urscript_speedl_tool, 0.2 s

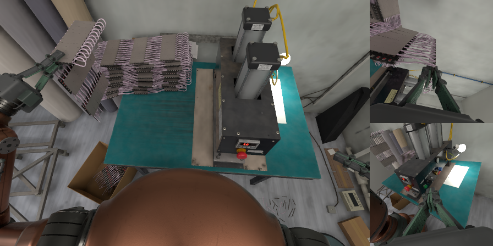R 493 555 162, -51 50 70, 81 0 59, 0. L -390 404 434, 49 -2 87, -2 -100 -2, 6. Camera 1637, 0 89 46, 100 0 0

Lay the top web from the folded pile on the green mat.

speedl(in_tool([0.000, 0.000, 0.000, 0.00, 0.00, 0.00]), a=5) # right
rq_move(255) # right
speedl(in_tool([-0.022, -0.049, -0.019, 0.01, 0.08, 0.03]), a=5) # left
rq_move(253) # left
